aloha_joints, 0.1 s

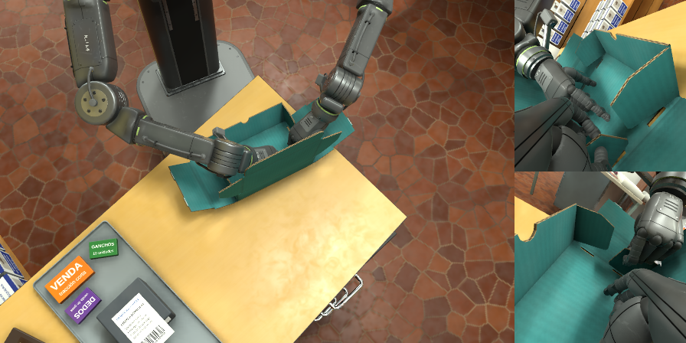R joints 62 22 -74 73 92 -61 -44, 531 -5 10, -7 0 -100, 9 100 -1, 61, tips 11 -10 103, 13 91 103, 5 37 62, -9 34 55, -18 33 50. L joints 68 43 -83 91 93 -47 -51, 540 105 35, 22 1 -97, -5 100 0, 0, tips 13 -33 90, 16 -45 91, 6 -38 50, -9 -35 47, -18 -35 42. Torso joints 644. Base. Camera 941 -221 1184, -31 16 -94, 42 91 1
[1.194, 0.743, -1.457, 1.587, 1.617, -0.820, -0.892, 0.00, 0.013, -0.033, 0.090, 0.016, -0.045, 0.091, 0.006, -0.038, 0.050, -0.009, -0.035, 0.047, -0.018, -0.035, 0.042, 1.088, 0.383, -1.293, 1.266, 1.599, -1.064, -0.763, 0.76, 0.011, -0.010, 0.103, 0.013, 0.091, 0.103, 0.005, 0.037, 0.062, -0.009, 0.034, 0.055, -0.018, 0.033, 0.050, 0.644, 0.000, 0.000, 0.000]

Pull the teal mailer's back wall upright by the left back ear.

[1.181, 0.728, -1.456, 1.549, 1.642, -0.826, -0.922, 0.00, 0.018, -0.053, 0.077, 0.020, -0.028, 0.078, 0.005, -0.037, 0.053, -0.008, -0.035, 0.048, -0.018, -0.035, 0.042, 1.087, 0.392, -1.287, 1.276, 1.605, -1.068, -0.757, 0.65, 0.011, -0.001, 0.105, 0.011, 0.091, 0.103, 0.005, 0.037, 0.062, -0.009, 0.034, 0.055, -0.018, 0.033, 0.050, 0.642, 0.000, 0.000, 0.000]
